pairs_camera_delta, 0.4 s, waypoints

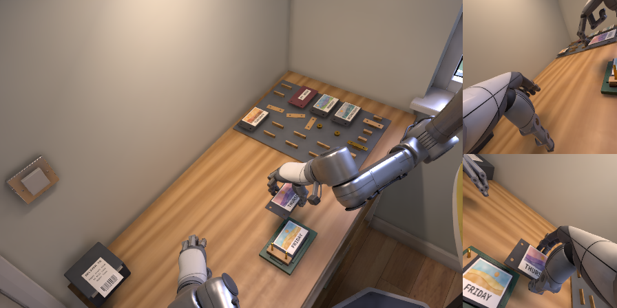R 159 121 1012, 6 64 76, -79 -43 43, 66, tips 12 9 134, 26 91 135, 7 92 136, -11 46 62. L -67 292 939, 14 37 92, 27 88 -39, 104, tips 9 10 133, 25 -112 135, 6 -113 135, -11 -113 131. Base. Camera 956, -9 -66 -75

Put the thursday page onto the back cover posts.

R: position x=+11 y=+57 z=-45 rotation rx=-0.2 ry=+0.4 rz=-0.3 grip=-15 thumb thumb_x=-1 thumb_y=+7 thumb_z=+0 index index_x=+0 index_y=-3 index_z=+0 middle middle_x=+0 middle_y=-3 middle_z=-1 ring ring_x=+0 ring_y=-1 ring_z=+1 | L: position x=+0 y=+0 z=+0 | base forward=+0 left=+0 turn_left=+0.0
